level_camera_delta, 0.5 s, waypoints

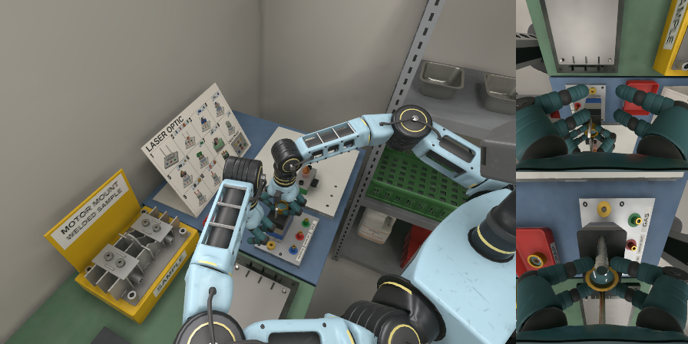R 72 722 533, 0 100 0, 89 0 -45, 17, tips 19 -16 108, 19 17 108, -19 18 108, -19 -18 108. L -30 641 396, -1 100 0, -89 -1 45, 30, tips 19 23 109, 19 -23 109, -19 -23 109, -19 23 109. Base. Camera 825, 0 72 69, 100 0 0

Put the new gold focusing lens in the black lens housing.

R499505500500500500485t500503498i500495497m500495497r500505497 L499500500500500500501t500500500i500500500m500500500r500500500 B500500500
